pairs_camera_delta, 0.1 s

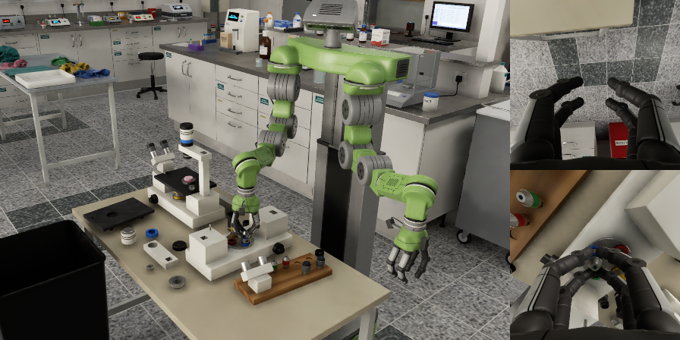R -32 217 1703, -2 92 39, -99 -7 11, 3, tips 19 -10 146, 18 9 147, -18 9 147, -18 -8 147. L 425 290 1377, -2 92 39, 84 -19 50, 35, tips 18 25 147, 18 -25 147, -18 -25 147, -18 25 147. Base. Camera 976, 2 -92 -39

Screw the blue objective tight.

R: position x=-1 y=+0 z=+0 rotation rx=-0.1 ry=+3.4 rz=+1.4 grip=-3 thumb thumb_x=+0 thumb_y=+4 thumb_z=+0 index index_x=+0 index_y=-4 index_z=+0 middle middle_x=+0 middle_y=-4 middle_z=+0 ring ring_x=+0 ring_y=+3 ring_z=+0 | L: position x=+0 y=+0 z=+0 thumb thumb_x=+0 thumb_y=+0 thumb_z=+0 index index_x=+0 index_y=+0 index_z=+0 middle middle_x=+0 middle_y=+0 middle_z=+0 ring ring_x=+0 ring_y=+0 ring_z=+0 | base forward=+0 left=+0 turn_left=+0.0
